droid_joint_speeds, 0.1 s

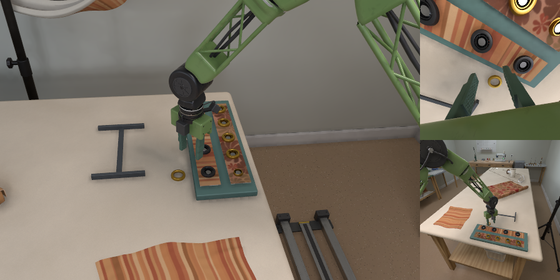R joints 0 39 104 0 36 102, 842 -2 55, 0 0 -100, -98 20 0, 52. Torso joints 666. Base. Camera 419 741 784, 34 -70 -62, -88 -47 4

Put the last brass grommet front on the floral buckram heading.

[-0.19, 0.09, -0.07, 0.01, -0.02, 0.18, 0.50, 0.000, 0.000, 0.000, 0.00]
